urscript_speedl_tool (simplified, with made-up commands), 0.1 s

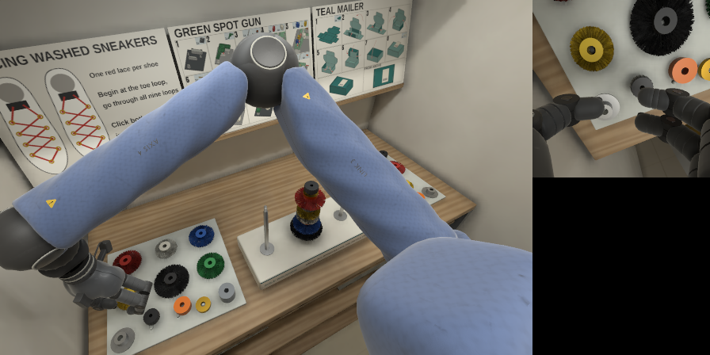R -352 644 251, 8 100 2, 100 -8 0, 33, tips 0 -29 159, 15 26 160, -15 26 160. Base. Camera 1542, -2 68 73, 100 2 0

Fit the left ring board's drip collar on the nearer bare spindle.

speedl(in_tool([-0.116, -0.069, 0.098, 0.19, -0.02, 0.64]), a=5)
rq_move(200)
set_thumb([0.000, 0.000, 0.000])
set_index([0.000, 0.000, 0.000])
set_middle([0.000, 0.000, 0.000])
set_base([0.000, 0.000, 0.00])
